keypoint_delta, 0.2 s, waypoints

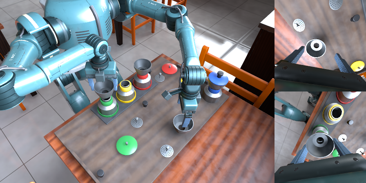R -136 622 561, 0 100 0, 100 0 1, 82. L 180 672 470, -1 100 1, -1 -1 100, 102. Base. Camera 793, 0 76 65, 100 0 0

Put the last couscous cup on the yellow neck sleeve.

R500500500510500499490499501 L507514486504501498504499498 B500500500
